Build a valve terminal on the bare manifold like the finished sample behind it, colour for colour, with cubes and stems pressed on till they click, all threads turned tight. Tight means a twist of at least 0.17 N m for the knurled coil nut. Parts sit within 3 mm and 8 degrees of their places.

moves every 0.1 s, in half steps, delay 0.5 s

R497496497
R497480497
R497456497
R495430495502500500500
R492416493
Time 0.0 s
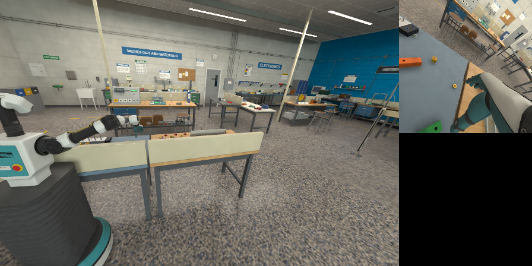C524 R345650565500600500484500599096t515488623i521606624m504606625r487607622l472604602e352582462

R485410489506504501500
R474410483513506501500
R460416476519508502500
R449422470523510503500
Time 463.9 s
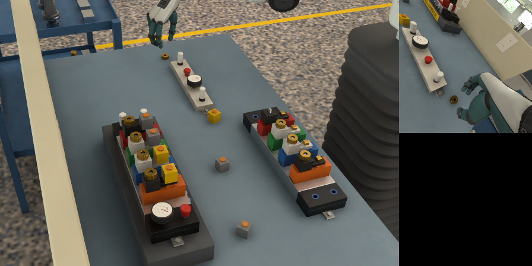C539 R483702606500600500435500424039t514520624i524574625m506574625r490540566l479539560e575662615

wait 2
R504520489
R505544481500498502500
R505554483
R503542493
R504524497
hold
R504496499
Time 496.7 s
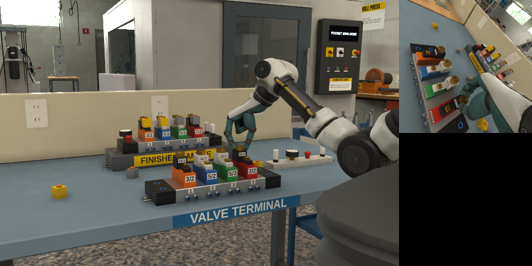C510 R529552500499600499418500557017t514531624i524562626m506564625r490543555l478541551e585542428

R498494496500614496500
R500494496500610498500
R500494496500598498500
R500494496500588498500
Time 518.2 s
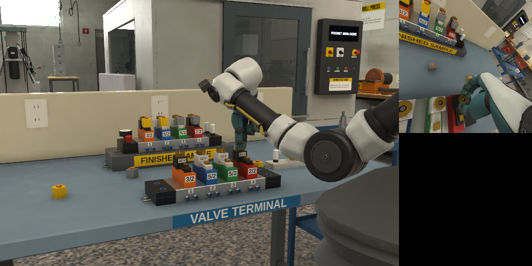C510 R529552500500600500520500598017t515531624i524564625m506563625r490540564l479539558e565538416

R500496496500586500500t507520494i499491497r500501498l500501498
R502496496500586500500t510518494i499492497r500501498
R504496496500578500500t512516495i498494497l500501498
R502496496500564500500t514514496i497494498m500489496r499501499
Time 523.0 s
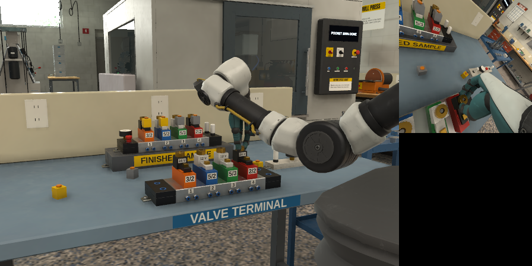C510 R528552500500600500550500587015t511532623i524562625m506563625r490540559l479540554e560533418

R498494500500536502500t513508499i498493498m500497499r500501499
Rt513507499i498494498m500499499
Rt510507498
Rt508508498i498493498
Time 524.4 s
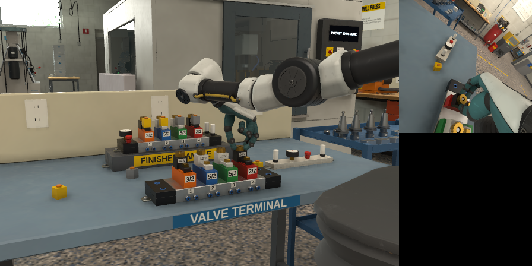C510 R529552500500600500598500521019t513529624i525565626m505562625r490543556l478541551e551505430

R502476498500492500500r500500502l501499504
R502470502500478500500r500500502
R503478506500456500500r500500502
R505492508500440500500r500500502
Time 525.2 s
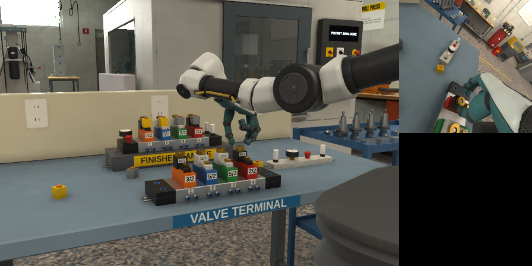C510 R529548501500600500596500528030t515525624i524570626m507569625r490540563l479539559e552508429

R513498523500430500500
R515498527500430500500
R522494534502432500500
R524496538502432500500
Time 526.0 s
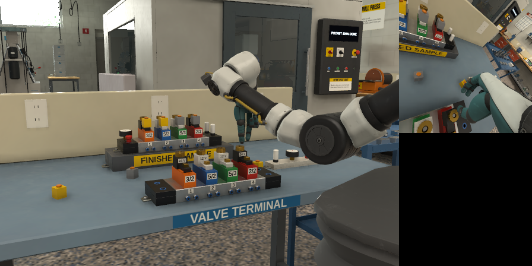C510 R533548510500600500526500597030t515525624i524570626m507569625r490540566l479539560e565532424

R538500556500430500500
R536514552500436500500
R529544545500448502500
R519566530500464502500
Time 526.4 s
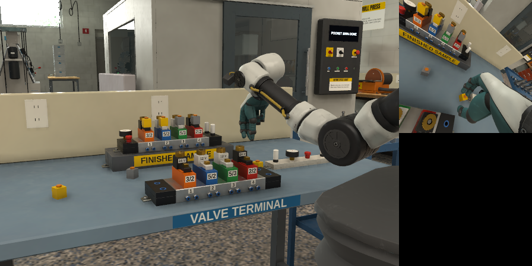C510 R537548518501600500484500599030t515525624i524570626m507569625r490540566l479539560e577534431

R509564513500480500500
R504544502
R500520496
hold
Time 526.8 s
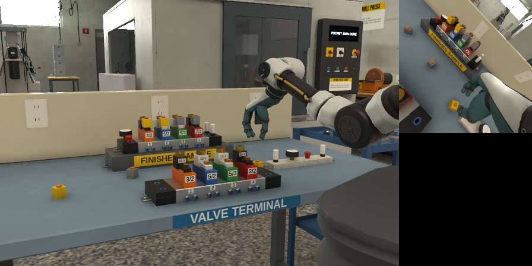C510 R546550532500600500436500577030t515525624i524570626m507569625r490540566l479539560e589527443

R500496496
hold
hold
hold
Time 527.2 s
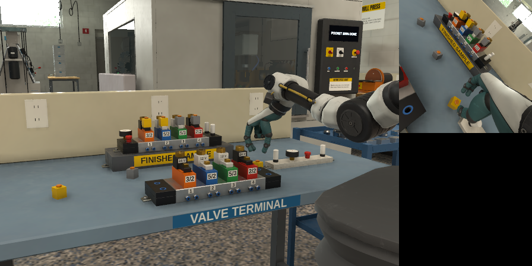C510 R547562535500600500426500568030t515525624i524570626m507569625r490540566l479539560e591524445

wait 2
R500520498502502500500t500493500i500506499m500507500
R500544500
R500554498i500505500
R500542500
R500526496
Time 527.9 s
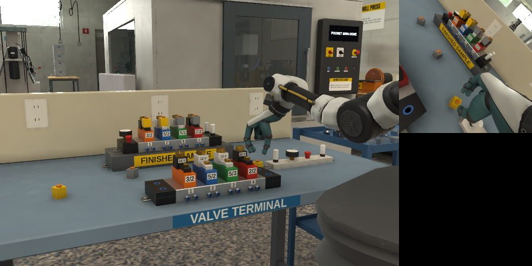C510 R547563535500600500427500568030t515525624i524570626m507569625r490540566l479539560e591524445

R500506496
hold
hold
hold
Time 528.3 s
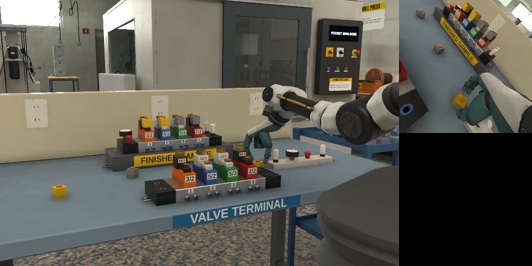C510 R547572536500600500427500568043t515518624i524576625m507576625r490540566l479539560e590525444

Rt500505500i500495500m500496500
hold
Ri500495500m500496500
Rt500503500i500495500m500496500
Rt500503500i500495500m500496500
Rt500503500i500495500m500496500
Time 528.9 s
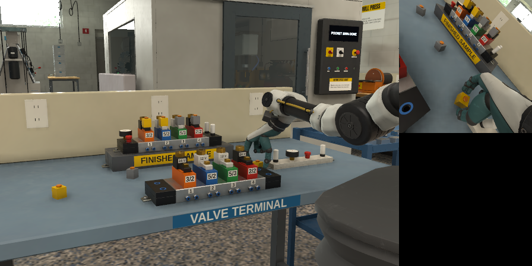C510 R547574536500600500427500568043t515518624i524576625m507576625r490540566l479539560e590525444

Rt500503500i500495500m500496500
Rt500503500i500495500m500496500
Rt500503500i500494500m500496500
Rt500499500i500500499m500496500
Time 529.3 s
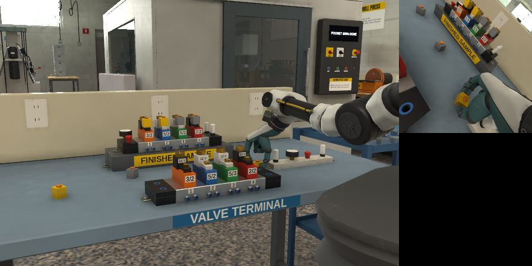C510 R547574536500600500427500568033t515523624i524570625m507571625r490540566l479539560e590525444

Ri500501499m500498500
Rt501511498i499494499m499497499r500500499l500500499
Rt502521494i498488497m499494497r500500497l500500497
Rt503527491i498485495m499490495l501500497
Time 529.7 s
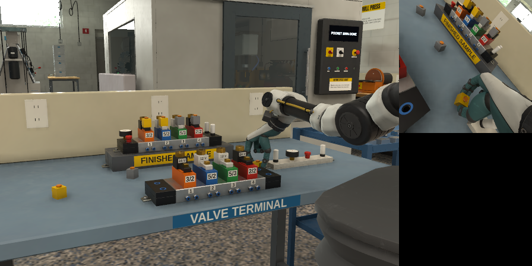C510 R547574536500600500427500568024t515526624i524564626m507566625r490540566l479539560e590525444

Ri498486495m500489495r500500497
Rt503525492r500500497l501501497
Ri498486495
Rr500500497l500500498
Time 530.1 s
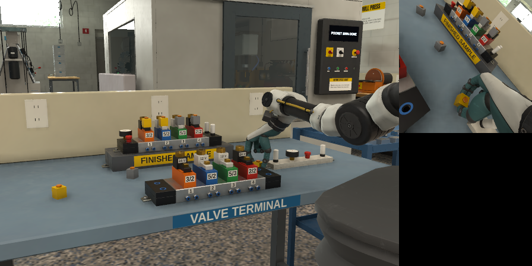C510 R547574536500600500427500568023t515525624i524563625m506563625r490540566l479539559e590525444

Rr500501497l500500498
hold
R501482494
R501458492r499501498l500501499
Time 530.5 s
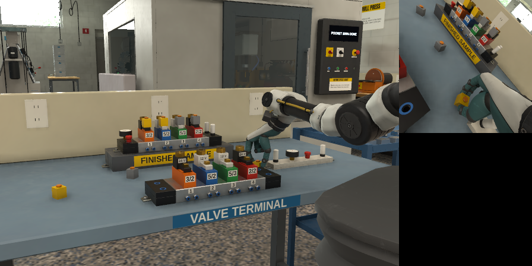C510 R547574536500600500427500568020t515527624i524562625m507563625r490540562l479539556e590525444

R502432480500492500500
R503420457500482500500
R505420435500474500500i497486495r500502499l500501499
R506426421500468500500
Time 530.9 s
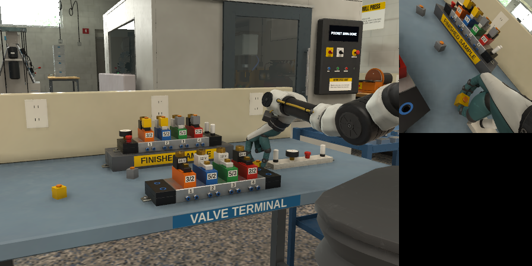C510 R547574536500600500427500568020t514527624i524562625m507563625r490540559l479540553e590525444

R507432413498464500500
R506438407498462500500
R508448407498462500500
R508458407498462500500
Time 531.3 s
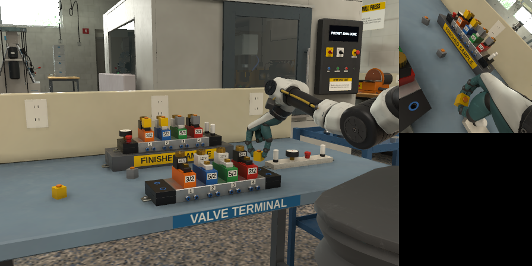C510 R548563532500600501423500564020t514527624i524562625m507563625r490541557l478541552e594528443

R506468409498462500500
R506474409498462500500
R506482411498464498500
R505488413498464498500
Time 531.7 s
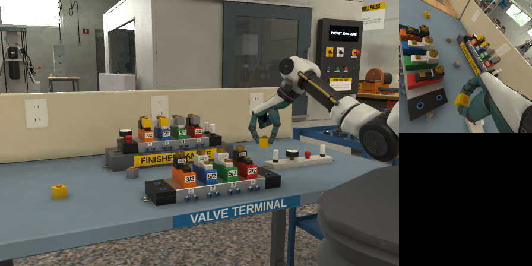C510 R549551518500600501412499547020t514527624i524562625m507563625r490543556l478542551e604534441

R504494423498468500500
R504496441498476500500
R502498462498484500500
R500498482
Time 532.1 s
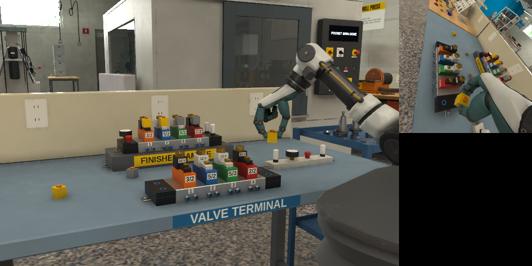C510 R551543497500600501402499519020t514527624i524562625m507563625r490543556l478542551e614536439

hold
hold
hold
hold
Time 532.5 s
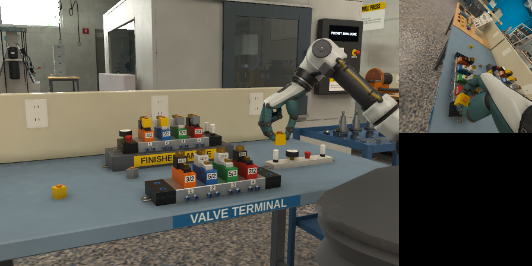C510 R552542482500600501400500498020t514527624i524562625m507563625r490543556l478542551e621537437

B501500504
B506500516
B512500533
B518500548
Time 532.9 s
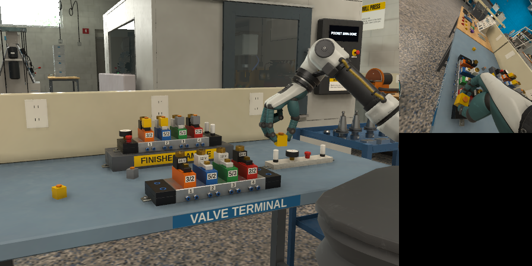C510 R552542480500600500400500495020t514527624i524562625m507563625r490543556l478542551e622537437

B522500560
Rt504525492i498485495m499490497 B525500565
B525500566
B523500561
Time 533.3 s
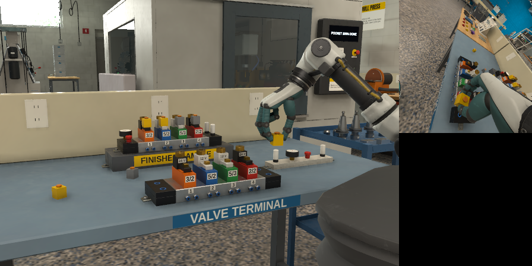C510 R547541480500600501400500492020t514527624i524562625m507563625r490543556l478542551e620537439

B519500552
B513500538
B508500523
hold
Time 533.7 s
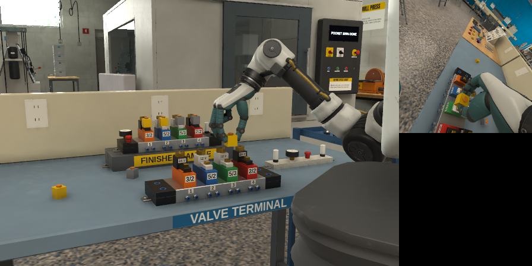C510 R515542479500600500404500474020t515527624i524562626m507563625r490543556l478542551e596537450

hold
hold
hold
hold
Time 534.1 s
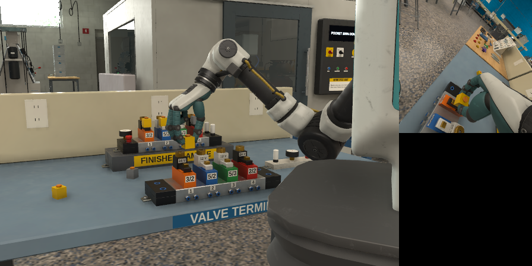C510 R491542473500600500408500460020t515527624i524562626m507563625r490543556l478542551e574537457

hold
hold
hold
hold
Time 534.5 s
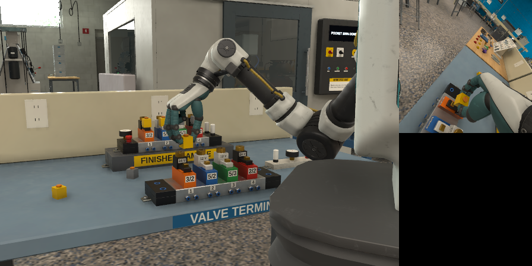C510 R491542473500600501408500460020t515527624i524562626m507563625r490543556l478542551e572537458

hold
R502516498500504500500
R502534498500508500500
R502540498500510502500
R502532498500510502500
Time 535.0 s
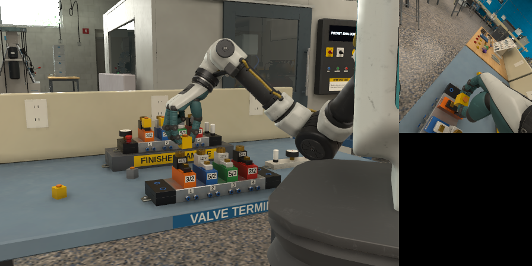C510 R491542473500600500408500460020t515527624i524562626m507563625r490543556l478542551e571537458

R502524498
R502516496
R500514496
R500514496
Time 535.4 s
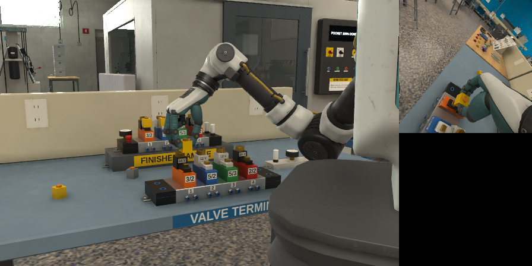C510 R491545473500600500407500462020t515527624i524562626m507563625r490543556l478542551e573539456

R500510498
hold
R502500498
hold
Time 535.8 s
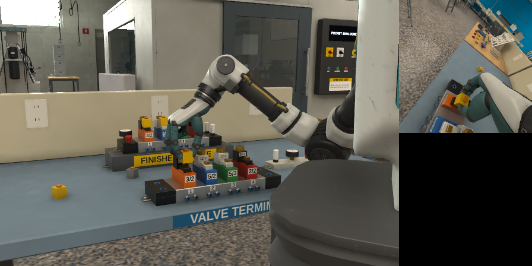C510 R491551473499600500406499467020t515527624i524562626m507563625r490543556l478542551e576542454

hold
R502504498t504531489i497481493m499487494
R502508498t507547475i495473487m498479488r500500501
R502514498t509553467i494469483m498475485
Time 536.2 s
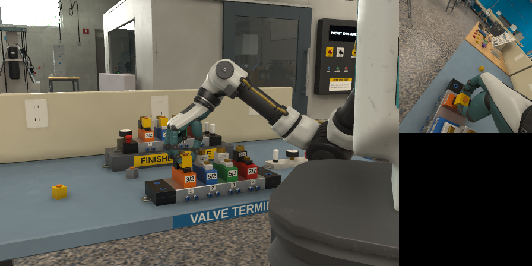C510 R491554473499600500406499466020t515527624i524562626m507563625r490543556l478542551e576543453

R502520498t510555465i493467483m501473485r500501500
R502526496i493465481m504478488r500500499
R501530492i493467484m501476486
R501530490
R501528490
R501518488
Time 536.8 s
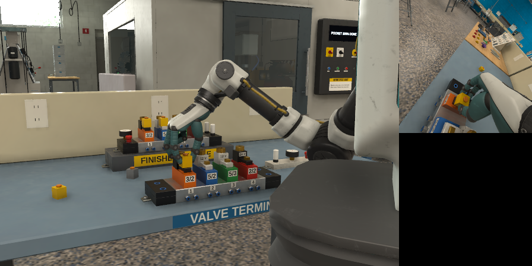C510 R491554473499600501406499467016t515529624i525562626m501559623r490543557l478542551e576543453

R501506488
R501496488
R501488488
R500486486
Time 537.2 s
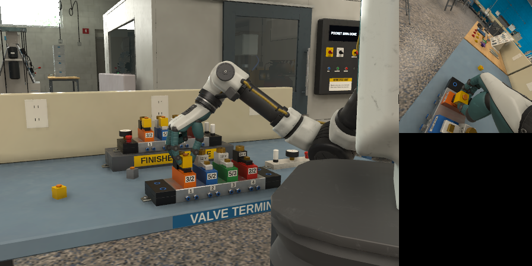C510 R491555475498600502406498467015t518531623i525563626m504557623r490543556l478542551e577543453

hold
hold
Rt502530487i496481493m500488493
Rt500499500i500499500m500499500
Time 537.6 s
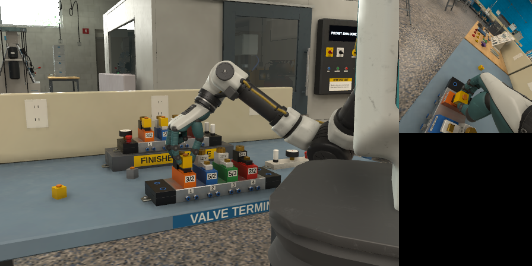C510 R491555475499600501406499467015t518531623i525564626m505558624r490543556l478542551e577543453

Rt500498500i500502500m500502500
R499488488t501497500i500504500m501504500
Rt500493500i499509499m501510500r500499502l500499501
Rt499493501i498506499m502512500r500497503l501497503
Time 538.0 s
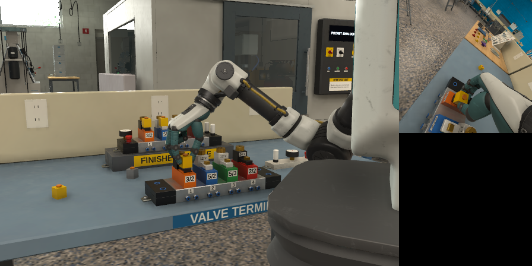C510 R491554475499600501406500467015t518531623i525564627m505558624r490543556l478542551e577542453

Rt498496501i499502499m503512500r500498506l501498505
Rt498500500i499498499m503507500
R498482500m501500501r500500503l500500502
R498458502m500497501r500500502l500500502
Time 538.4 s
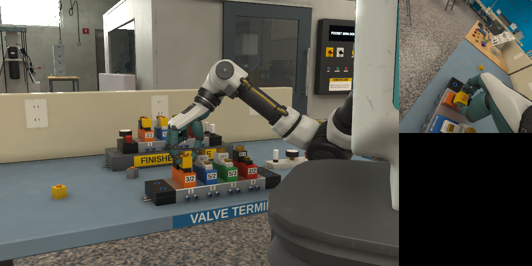C510 R491554474500600501406500467021t518528624i526567627m504560625r490543556l478542551e577542453

R479440506500494500500t499501500i500499500r500500502
R447442510500484500500r500500502l501500502
R415466515500476500500r500500502
R401506517500472498500r500500502l500500502
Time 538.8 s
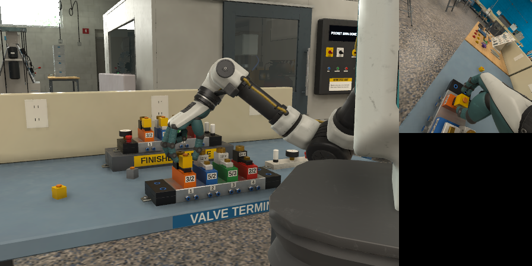C510 R491553473499600500406499466036t516522624i524572626m506573625r490540562l479539556e576542453

R401538517502472498500
R413556515502474500500l500500501
R431556513502478500500
R451544509502486500500
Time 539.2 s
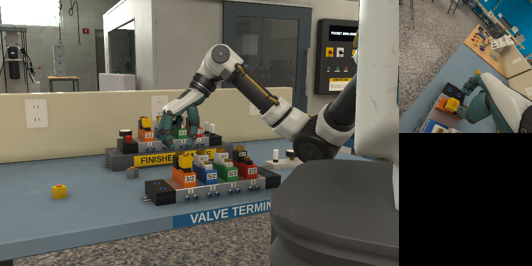C510 R486544475499600500408499462032t515523624i524570625m507571626r490540564l479539558e565539455

R470528505502492502500
R488512501
hold
hold
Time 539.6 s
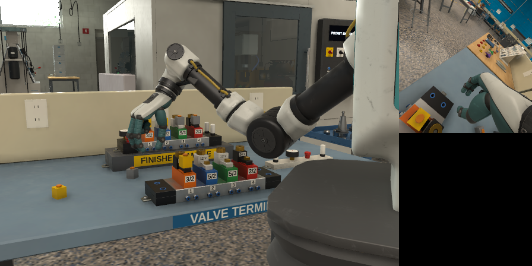C510 R466549478500600499417500445032t515523624i524570625m507571626r490540566l478539560e540532448

hold
hold
hold
B505500504
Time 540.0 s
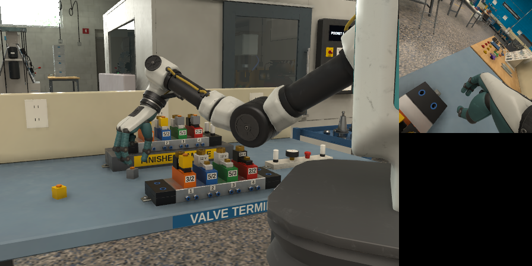C510 R459557480500600499421500438032t515523624i524570625m507571626r490540566l479539560e532527446

B514500512
B525499520
B533499526
B537499530
B540499533
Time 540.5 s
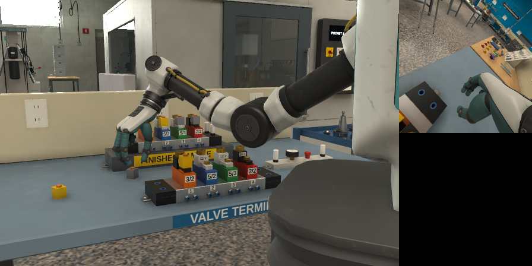C510 R459557480500600500421500439032t515523624i524570625m507571626r490540566l479539560e532527446

B538499531
B533499527
B526500522
B518500515
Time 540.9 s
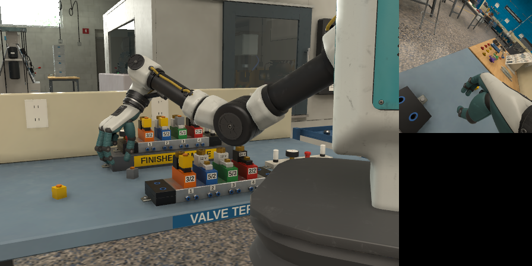C510 R445556478500600500424500435032t515523624i524570625m507571626r490540566l479539560e519527448

B508500507
hold
hold
hold
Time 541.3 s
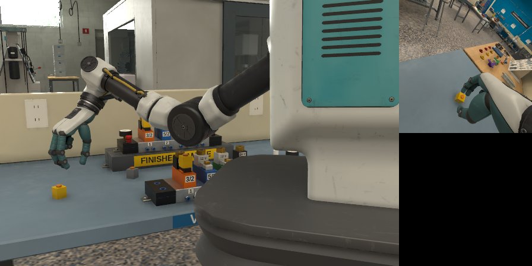C510 R418557474500600500431500428032t515523624i524570625m507571626r490540566l479539560e496527451

hold
hold
hold
hold
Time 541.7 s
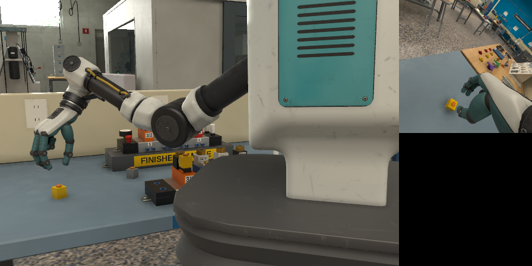C510 R411557472500600500433500426032t515523624i524570625m507571626r490540566l479539560e490528451

hold
hold
hold
hold
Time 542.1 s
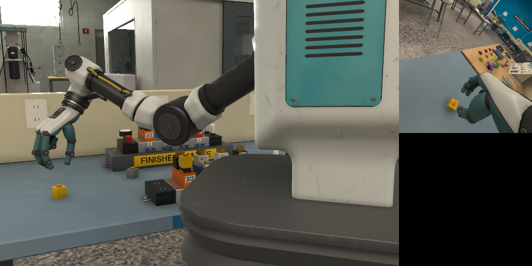C510 R411557472500600500433500426032t515523624i524570625m507571626r490540566l479539560e490527451

hold
hold
R500520498500498500500t500494500i500506500m500506499
R500544498
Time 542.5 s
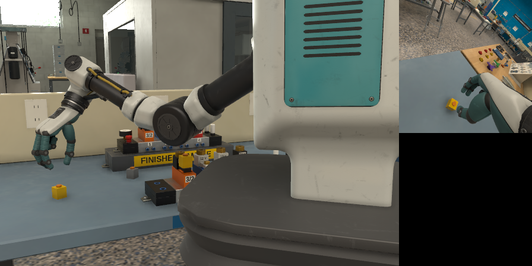C510 R411557472500600500433500426032t515523624i524570625m507571626r490540566l479539560e490527451

R500562498500498500500
R498560498m500501500
R500552498500498500500
R502540498
R502522498
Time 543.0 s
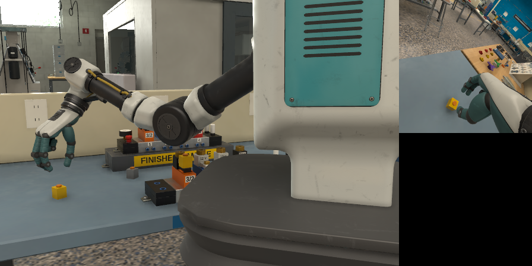C510 R411558472500600500433500426035t515522624i524572625m507572625r490540566l479539560e490527451

hold
hold
hold
Rt500505500i500495500m500496500
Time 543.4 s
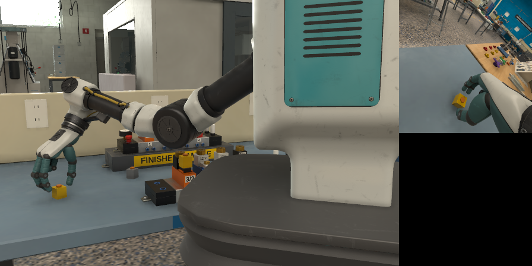C510 R410572472500600499434500425043t515518624i524576625m507576625r490540566l479539560e490528450

hold
Ri500495500m500496500
Rt500504500i500495500m500496500
Ri500495500m500496500
Rt500503500i500495500m500496500
Rt500503500i500495500m500496500
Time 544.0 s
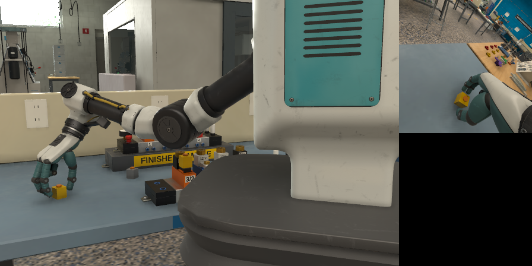C510 R410574472500600500434500425041t515519624i524575625m507575625r490540566l479539560e490528449

Rt500504500i500495500m500496500
Ri500495500m500496500
Rt500499500i499500500m500496500
Rt501505499i499497499m500499500
